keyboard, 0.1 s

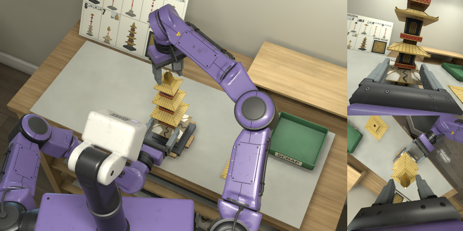R -38 1112 919, 0 100 0, -88 0 -48, 56. L -58 1332 881, 45 -1 89, 89 0 -45, 80. Camera 1448, -2 82 57, 100 2 0

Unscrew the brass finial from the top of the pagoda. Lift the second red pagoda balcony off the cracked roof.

L> d5 w10
